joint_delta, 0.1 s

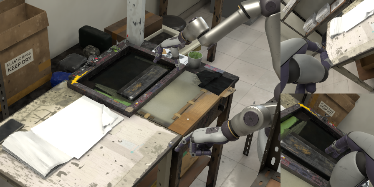R joints 15 11 118 -79 29 85, 493 -464 167, 1 1 -100, 77 -63 0, 103, tips 16 -9 137, 28 111 138, 6 111 138, -17 112 134. L joints -14 0 125 -53 20 29, 478 229 256, 17 8 -98, -93 35 -13, 0, tips 36 -86 104, 29 -124 133, 6 -28 83, -11 -25 77. Camera 771 1292 1321, -7 -80 -60, -100 6 4

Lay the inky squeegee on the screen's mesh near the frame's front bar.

R455442547539544485499t500500500i500500500m500500500r500500500 L500500501498499502500t501500500i500501500m500500500r500500500
